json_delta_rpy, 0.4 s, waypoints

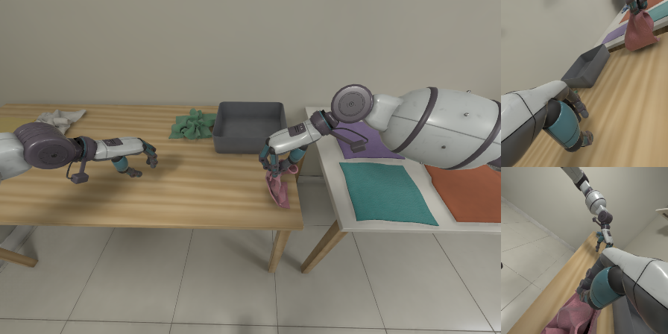R 572 -74 969, 0 19 -98, -6 98 19, 0, tips 19 50 152, 31 58 153, 6 68 154. L 637 364 905, 17 0 -98, -75 64 -13, 31, tips 22 -33 153, 30 -84 154, 6 -84 154. Base. Head 0 49. Camera 213 0 1394, 66 0 -75, 0 -100 0

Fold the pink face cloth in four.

{"right": {"position": {"x": 3.7, "y": -1.2, "z": 13.0}, "rotation": {"roll": -0.6, "pitch": 0.0, "yaw": 0.0}, "thumb": {"thumb_x": 5.9, "thumb_y": 26.0, "thumb_z": -11.1}, "index": {"index_x": -2.9, "index_y": -16.6, "index_z": -7.6}, "middle": {"middle_x": 0.6, "middle_y": -9.7, "middle_z": -5.0}}, "left": {"position": {"x": -0.1, "y": -0.2, "z": 0.0}, "thumb": {"thumb_x": 0.1, "thumb_y": 0.5, "thumb_z": -0.4}, "index": {"index_x": 0.3, "index_y": -0.8, "index_z": -0.3}, "middle": {"middle_x": 0.2, "middle_y": 0.0, "middle_z": 0.2}}, "base": {"forward": -0.1, "left": 0.0, "turn_left": 0.0}}
